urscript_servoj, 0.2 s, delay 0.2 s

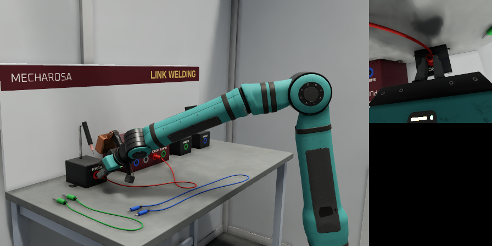R joints -37 5 109 -51 27 66, 729 402 50, 77 13 -63, -17 99 0, 15. Base. Camera -324 1033 452, 70 -69 -17, -70 -71 2
servoj([-0.6443, 0.0937, 1.9009, -0.8960, 0.4766, 1.1467])
rq_move(221)
set_base([0.000, 0.000, 0.0000])

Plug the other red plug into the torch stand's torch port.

servoj([-0.6333, 0.1179, 1.8763, -0.9012, 0.4686, 1.1501])
rq_move(255)
set_base([0.000, 0.000, -0.0002])
